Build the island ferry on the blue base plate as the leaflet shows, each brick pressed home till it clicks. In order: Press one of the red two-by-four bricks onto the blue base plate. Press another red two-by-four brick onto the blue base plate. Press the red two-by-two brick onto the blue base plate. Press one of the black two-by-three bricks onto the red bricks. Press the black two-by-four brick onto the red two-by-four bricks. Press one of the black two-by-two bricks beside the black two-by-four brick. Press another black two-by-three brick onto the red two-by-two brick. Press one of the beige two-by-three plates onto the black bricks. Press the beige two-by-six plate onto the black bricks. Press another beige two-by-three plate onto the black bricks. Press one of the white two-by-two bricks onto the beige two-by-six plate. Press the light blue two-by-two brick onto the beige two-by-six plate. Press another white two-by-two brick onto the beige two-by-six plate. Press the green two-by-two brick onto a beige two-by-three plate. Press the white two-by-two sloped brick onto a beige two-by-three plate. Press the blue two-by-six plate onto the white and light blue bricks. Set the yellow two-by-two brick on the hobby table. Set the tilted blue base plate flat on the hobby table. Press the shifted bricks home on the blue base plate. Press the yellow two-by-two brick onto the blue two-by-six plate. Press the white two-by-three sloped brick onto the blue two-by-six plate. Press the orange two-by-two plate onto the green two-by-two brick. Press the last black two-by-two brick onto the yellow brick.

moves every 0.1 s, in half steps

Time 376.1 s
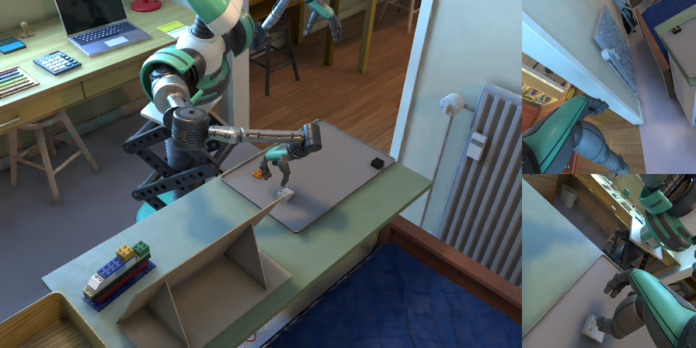C540 R513763560500600500422500562041t515518624i524575625m506575625r490540566l479539559e455705541 L558728734501600500408501538096t515512623i521394624m504394625r487393622l472396602e495748771

R540506488
R527504492
R511502496500500500500
hold
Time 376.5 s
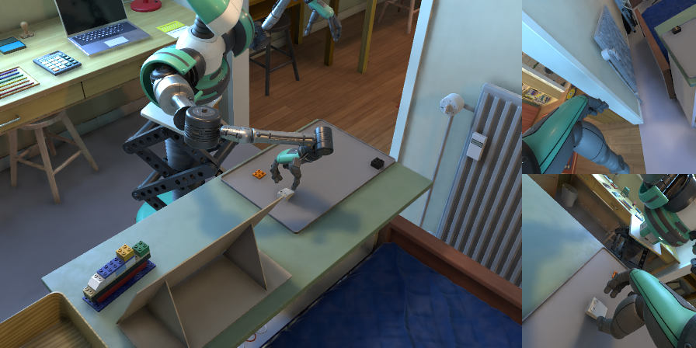C540 R520764558500600500422500562041t515518624i524575625m506575625r490540566l479539559e461706544 L558728734501600500408501538096t515512623i521394624m504394625r487393622l472396602e495748771

R500498500
hold
R500500500
R498514501
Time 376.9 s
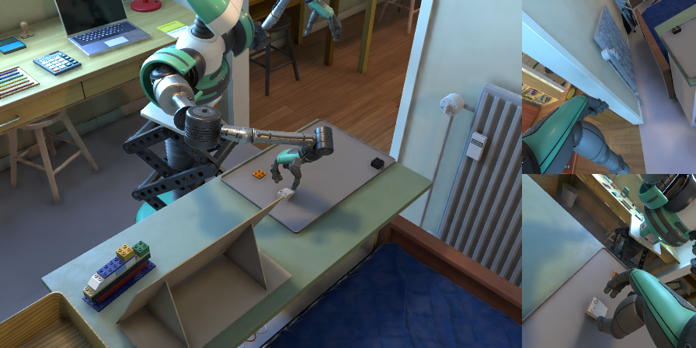C540 R520764558500600500422500562041t515518624i524575625m506575625r490540566l479539559e461706544 L558728734501600500408501538096t515512623i521394624m504394625r487393622l472396602e495748771

R496530501e500502500
R496538501
R498538501
R498532501
